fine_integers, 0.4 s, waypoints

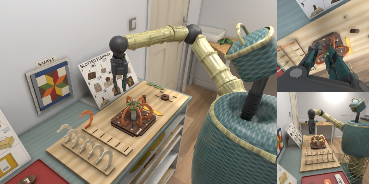R 656 -3 220, 0 0 -100, -68 -74 0, 28. Camera 38 721 803, 48 -69 -54, -82 -58 2
65641,-328,22022,-29277,11381,42,2803

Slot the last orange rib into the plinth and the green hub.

70585,11697,20022,-25035,18999,10,2803
